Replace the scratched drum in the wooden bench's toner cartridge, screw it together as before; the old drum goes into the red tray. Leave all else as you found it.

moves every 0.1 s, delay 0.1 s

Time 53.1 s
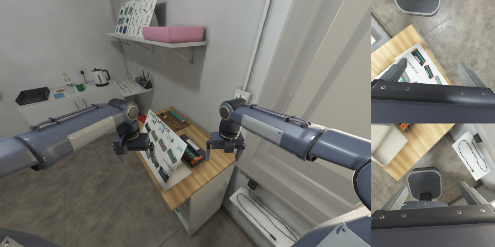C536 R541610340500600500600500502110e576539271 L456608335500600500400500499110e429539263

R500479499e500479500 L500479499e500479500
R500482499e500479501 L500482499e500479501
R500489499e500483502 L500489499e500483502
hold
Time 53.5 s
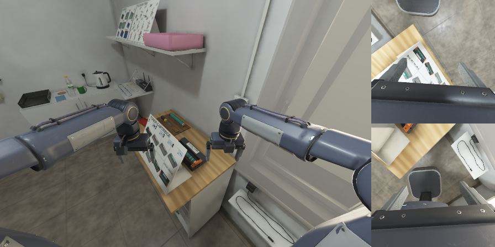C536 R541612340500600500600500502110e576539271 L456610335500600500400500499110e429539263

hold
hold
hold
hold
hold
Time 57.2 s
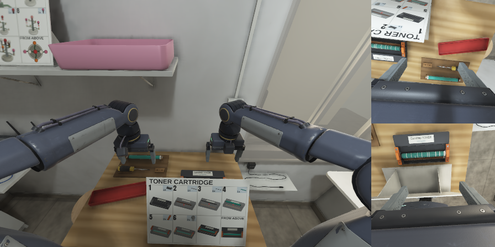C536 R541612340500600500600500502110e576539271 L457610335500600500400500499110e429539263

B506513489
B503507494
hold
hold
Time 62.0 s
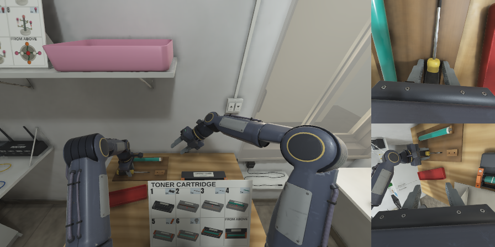C536 R492621362429571499571571501052e573553300 L418686373499600500502500400027e431574317

hold
hold
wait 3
L500490499
L501480499500501500500
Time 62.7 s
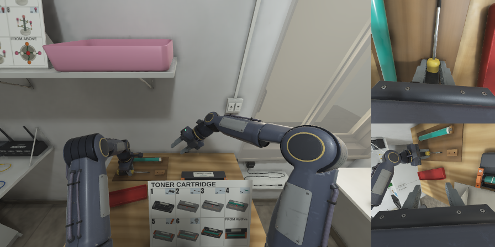C536 R492621362429571499571571501052e573553300 L417686373499600500502500400026e431573316

L503471499501505501500
L506468498502512502500
L511471498504522504500
L516479497506531506500
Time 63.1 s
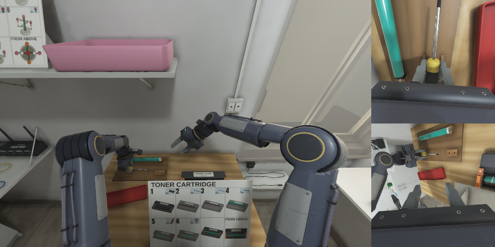C536 R492621362429571499571571501052e573553300 L419674373498600503490502401026e432565310

L520484496507539507500
L522486496507543508500
L523486496508544508500
L523486496508543508500e494486482
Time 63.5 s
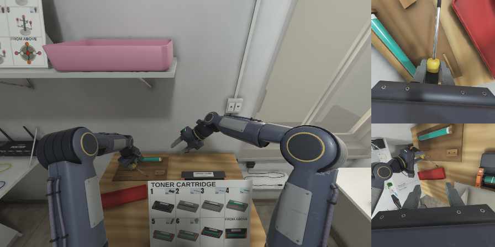C536 R492621362429571499571571501052e573553300 L427668372492598516435507424026e433557302

L524485496509543507500
L525485496509544505500
L527486495509544503500
L527486495509544501500
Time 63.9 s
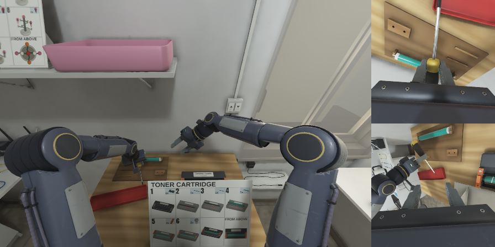C536 R492621362429571499571571501052e573553300 L438662371499594533402506480026e427552294

L528485494510545498500
L528485494510545496500
L529486493509544494500
L530485492508545492500
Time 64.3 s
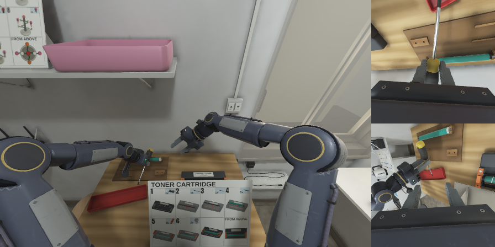C536 R492621362429571499571571501052e573553300 L450656369526589538411506545026e410557288

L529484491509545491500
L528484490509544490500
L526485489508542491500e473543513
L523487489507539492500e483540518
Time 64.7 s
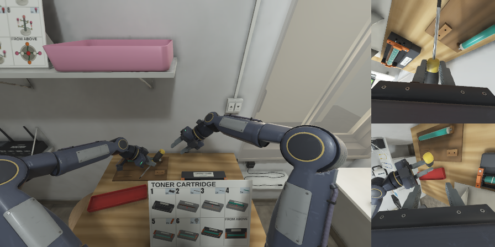C536 R492621362429571499571571501052e573553300 L462650365557580521459505591026e395573289

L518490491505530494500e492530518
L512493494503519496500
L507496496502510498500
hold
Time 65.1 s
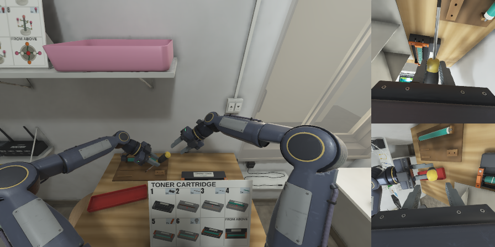C536 R492621362429571499571571501052e573553300 L468646362567574502497500600022e393582294

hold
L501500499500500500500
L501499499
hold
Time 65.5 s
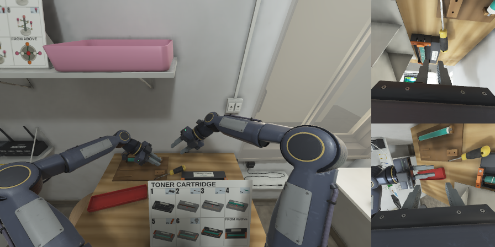C536 R492621362429571499571571501052e573553300 L469646362568574501498500600018e393582295

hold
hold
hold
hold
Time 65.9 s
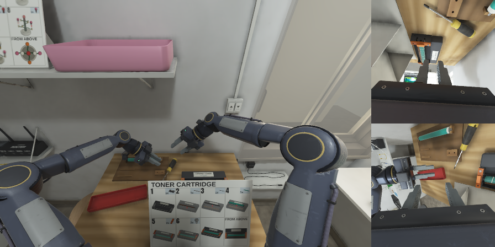C536 R492621362429571499571571501052e573553300 L469646362568574501498500600018e393582295

R505495499 L501503502499495503526
R511489499 L503508506497489507500
R519481499 L507515511494481513500
R524476499 L508520515492474517500
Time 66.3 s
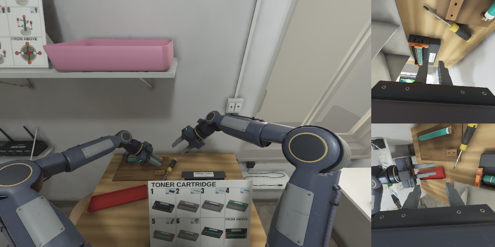C536 R495618362429571499571571501052e575551298 L470649364562578506487503599035e398577297

R527474499 L509523517492469520500
R526475499 L508524518491467522500
R520480499 L507524518491466522500
R513487499 L507524518491465523500
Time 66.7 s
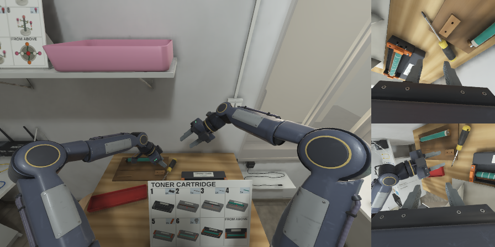C536 R505608363429571499571571501052e578549292 L473659372531594515443505582044e421566306

R506493499 L507522515491466522500
L507519512492470519500
L505515509494477515500
L503510505496485510500e527516515
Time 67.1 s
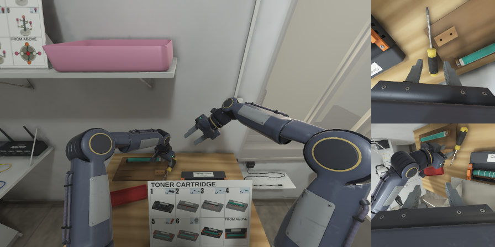C536 R508605363429571499571571501052e578549292 L476669378496600508412492547044e445570317

L501504502498492505500
hold
hold
hold
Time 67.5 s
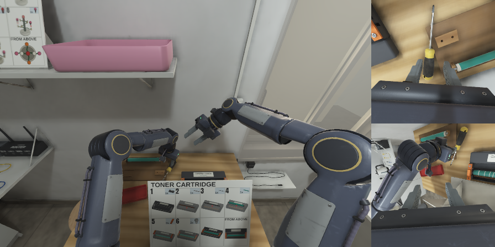C536 R508605363429571499571571501052e578549292 L476670380488599505408488538044e448572319

hold
hold
L499500499
hold
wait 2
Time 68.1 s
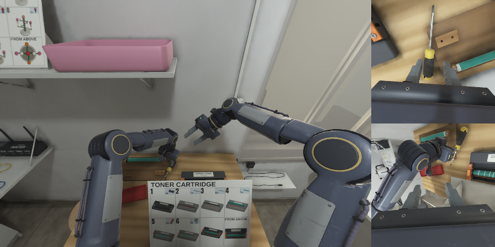C536 R508605363429571499571571501052e578549292 L476671380489599505409488539044e448572319

L500505499
L500512499
L500519499500501500500
L500524499
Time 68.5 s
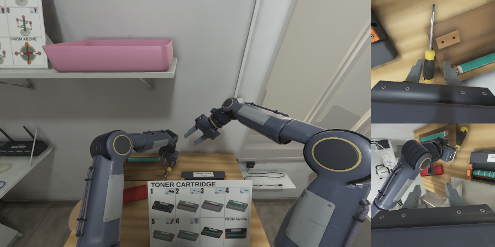C536 R508605363429571499571571501052e578549292 L476676380489599504409488539044e448575321

L500525499
L500525499
L500520499
L500515499
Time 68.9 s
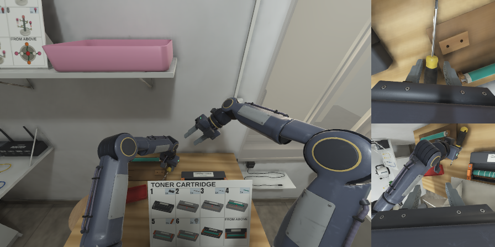C536 R508605363429571499571571501052e578549291 L476686379489599504409488539044e450580324

L500507499
hold
hold
L500499499500500500473
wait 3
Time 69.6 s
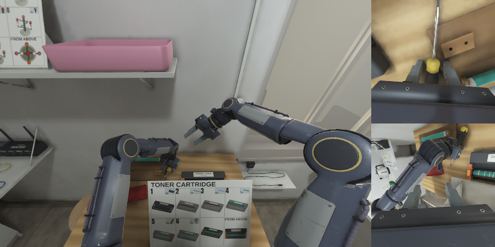C536 R508605363429571499571571501052e578549292 L476688379489599504409488539044e450581324

hold
hold
hold
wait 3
L500491499
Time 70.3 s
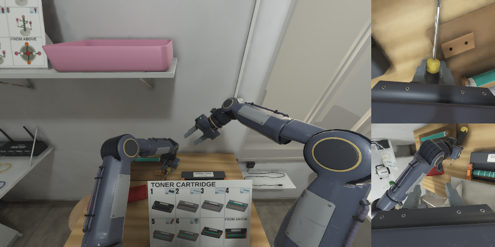C536 R508605363429571499571571501052e578549292 L476688379489599504409488539027e450581324

R499500499 L499481500501501500500
R495504498 L496471501502504498500
R490509498 L492466502504509496500
R482516498 L483466505508518492500
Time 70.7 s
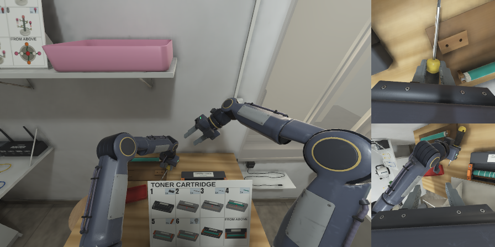C536 R506607362429571499571571501052e578549292 L475679380491599507410489543027e446574320

R476522499 L477470506511526488500
R473525499 L477472500512531484500
R474525499 L483471491511535480500e426503470
R480519499 L493468479508536478500e426514469
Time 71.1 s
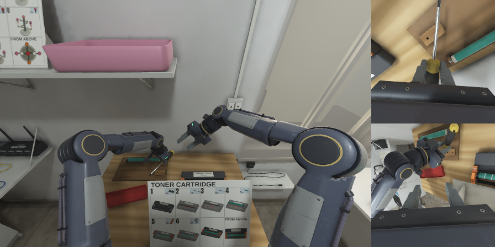C536 R497616362429571499571571501052e574552298 L467667381516596522432494573027e420569308

R487513499 L500465469507536477500
R494505498 L505465465505535477500
L506468467504532479500
L505475473503525483500
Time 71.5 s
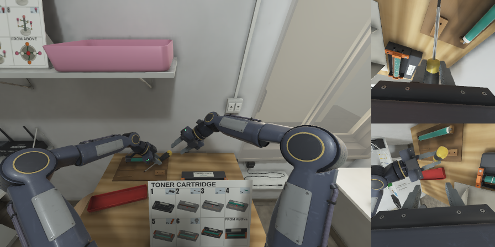C536 R492621362429571499571571501052e573553300 L467653369554583512477501597027e397578296

R502500500 L504483481502517488500
L503491490500509493500
hold
hold
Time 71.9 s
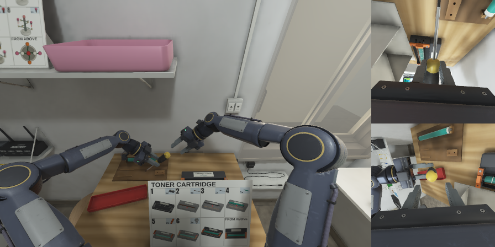C536 R492621362429571499571571501052e573553300 L468647363568574502498500600027e393583294

hold
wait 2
L502500498
hold
hold
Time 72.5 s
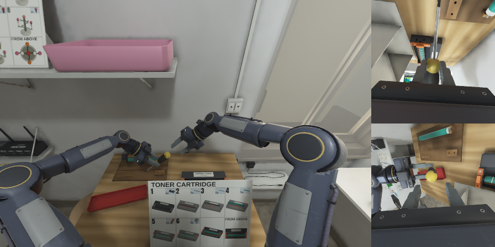C536 R492621362429571499571571501052e573553300 L468647362568574501498500600027e393583295

hold
R497502499496504500500
R494505499490510500500
R489509499484516500500
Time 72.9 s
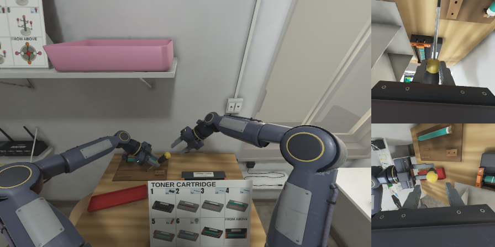C536 R491622362429571499571570494052e571553301 L468647362568574501498500600027e393583295

R486513499479521500500
R484514499477523500500
R484515499476524500500
R484514500478522500500
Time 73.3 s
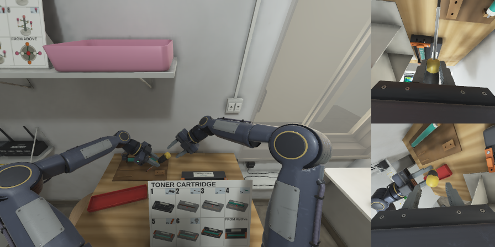C536 R485628362429571498563561452052e565554304 L468647362568574501498500600027e393583295

R484515499481518500500
R482517499487513500500
R481519499494507500500
R482517498
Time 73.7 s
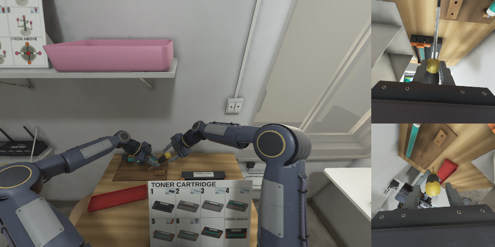C536 R477635363429571498548546425052e558557308 L468647362568574501498500600027e393583295

R487513499500500500460
R494506499500500500460
R499501499501500500460
R501499498501500500460
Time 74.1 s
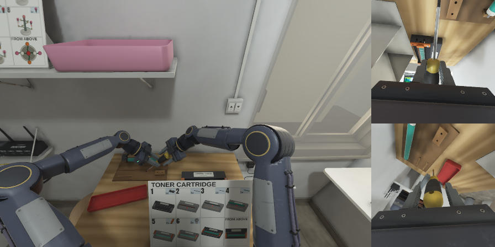C536 R472640362429571498547545424038e556559310 L468647362568574501498500600027e393583294

R501499499500500500467
L501499499
hold
hold
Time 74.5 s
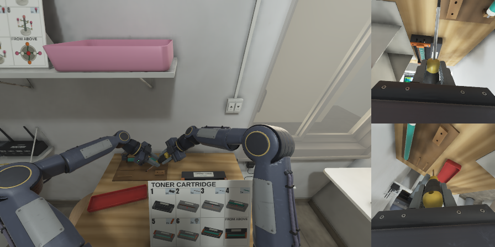C536 R472640362430571498547545424032e556559310 L468647362568574501498500600027e393583295

L501499499500500501515
hold
hold
hold
L500498499
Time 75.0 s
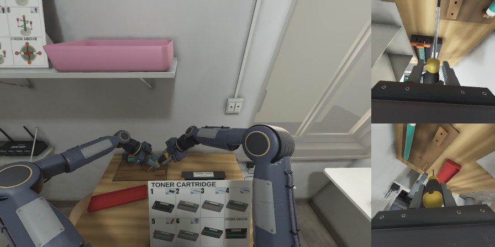C536 R472640362430571498547545424032e555559310 L468647362567574501498500600042e393582295

L495493499
L489486498501501500500
L481480497502503501500
L477479496502507502500
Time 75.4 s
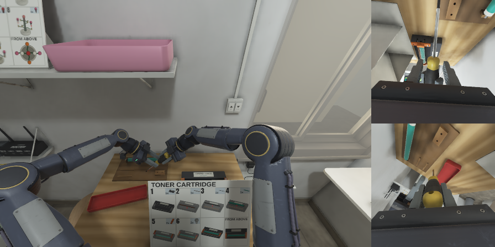C536 R472640362430571498547545424032e555559310 L465643362567574501499499600042e392580292

R506498498498505497500 L480487494505514505500
R513496498496512492500 L485499492509522509500
R521494496492520484500 L490511488512530512500
R528492495489527479500 L493520486514536514500e506506513
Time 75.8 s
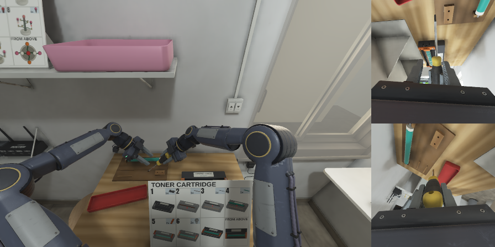C536 R475639362436577503541538417032e551553303 L456640359559581493525491596042e393579292

R534490494487532475500 L494524485515539516500e506505512
R537488493486535473500 L494524486515540516500
R537488492487534473500 L493522488515539516500
R535489492488532475500 L493522489515539516500
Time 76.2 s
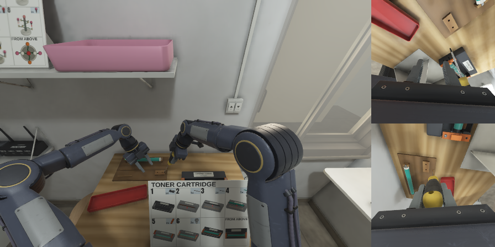C536 R489635360471595508506510401032e537546290 L453650354532594485576484564042e396580296

R528494493490526480500 L494522490515538515500
R519502494493518486500 L495519492514534513500
R511510496496509492500 L496514494510526510500
R505514498498504497500 L498508495507517507500
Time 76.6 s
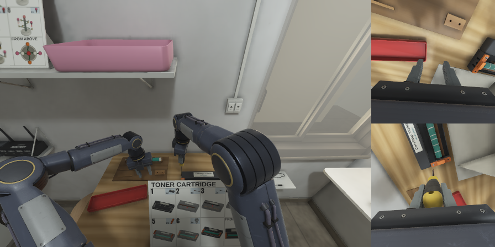C536 R499634358499600501474500403032e528548289 L450659350505600496599495513042e398578297

R503510499 L500503497504508504500
hold
hold
R500499499
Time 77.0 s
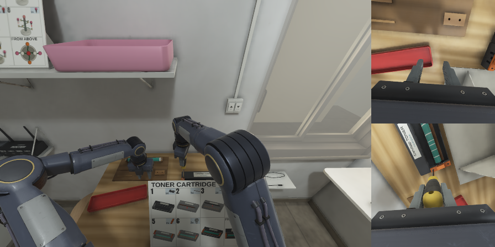C536 R500638357500600500472500404032e527549290 L450661350500600500600500502042e398577296

hold
R499501500500499500500
R499503500500498500500
R500505500500497500500
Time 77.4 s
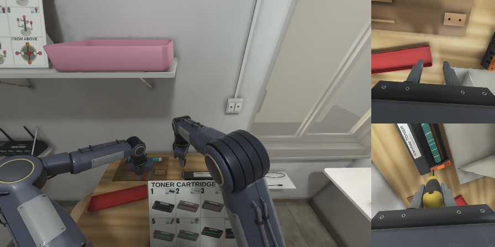C536 R500639358500600500473500404032e527550291 L450661350500600500600500502042e398577296

R501505499500496500500
R501505499500491500500
R500505499500487500500
R500505499500490500500
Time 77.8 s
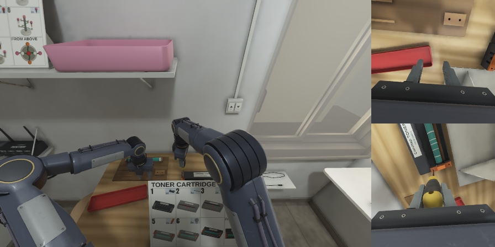C536 R499640358500600499483500401032e527550292 L450661350500600500600500502042e398577296

hold
hold
L501499499
R502502498501496500500
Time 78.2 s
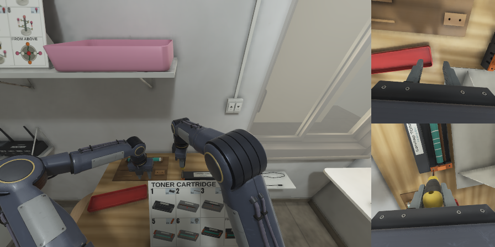C536 R499641358500600499489499401032e527550292 L450661350500600500600500502042e398577296

R501502498500478500500
R501501498500458500500
R501501498500448500500
R501501498500444500500
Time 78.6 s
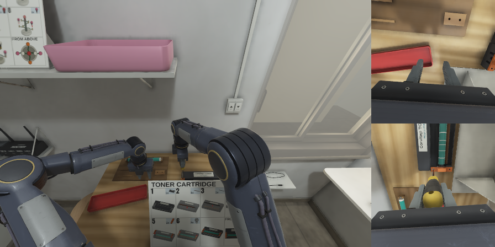C536 R499641358500600500531500405032e532550294 L450661350500600500600500502042e398577296

R501501498500445500500
R502501498500444500500
R502501498500446500500
R502501499500450500500
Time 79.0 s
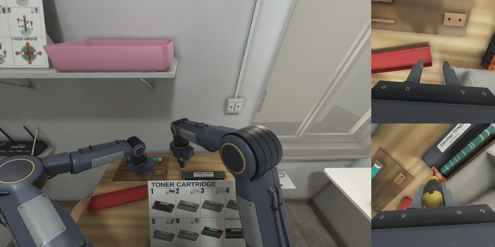C536 R499641357500600501590500457032e538550297 L450661350500600500600500502042e398577296

R502497499500470500500
R501493499500497500500
R501493499500523500500
R500496499500542500500
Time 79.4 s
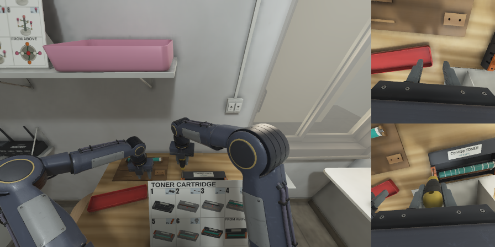C536 R499640357500600500599500484032e540550297 L450661349500600500600500502042e398577296

R500498500500550500500
R501499500500553500500
R501499500500552500500
R501499499500552500500
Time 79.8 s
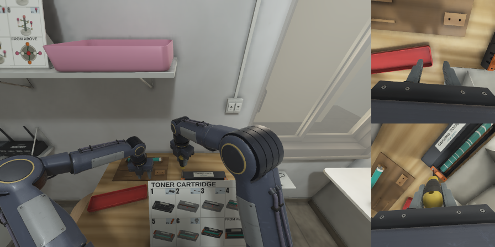C536 R499639357500600500561500421032e534549294 L450661349500600500600500502042e398577296

R501499499500552500500
R502500499500549500500
R501501500501536500500
R501502499501518500500
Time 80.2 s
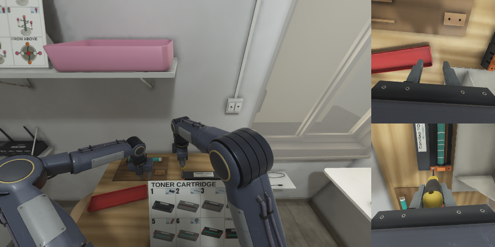C536 R499639358500600499493499400032e528550291 L450661349500600500600500502042e398577296

R501504499500500500500
R502505499500485500500
R501503499500467500500
R501501498500451500500
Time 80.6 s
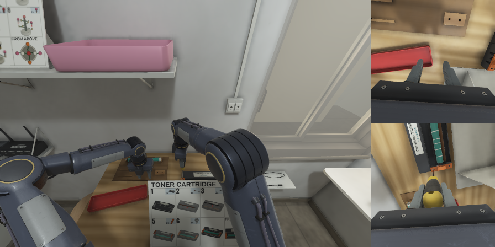C536 R499641358500600500499500400032e529550293 L450661350500600500600500502042e398577296

R501501498499443500500
R502501498499442500500
R502501498499443500500
R502501498500443500500
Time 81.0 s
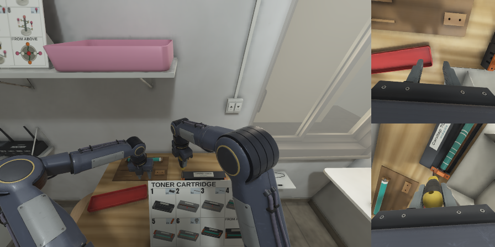C536 R499641357500600500573500432032e536550296 L450661350500600500600500502042e398577296

R502501498500442500500
R502501498499442500500
R502501499499441500500
R502501499500442500500
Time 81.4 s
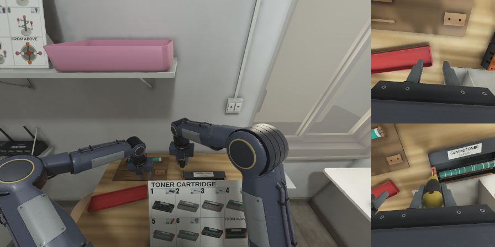C536 R499641357500600500599500510032e543551300 L450661350500600500600500502042e398577296

R502501498500442500500
R502501499500442500500
R502501499500442500500
R502501499500443500500
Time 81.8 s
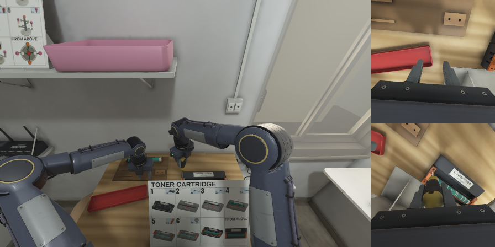C536 R499641357500600500557500582032e549553303 L450661350500600500600500502042e398577296

R502501499500442500500
R502501499500442500500
R502501500500441500500
R502501500500442500500
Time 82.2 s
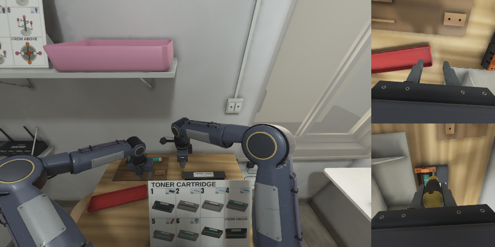C536 R500641357500600500475500597032e554556307 L450661350500600500600500502042e398577296

R501501500500442500500
R501501499500441500500
R501501499500443500500
R501501499500446501500
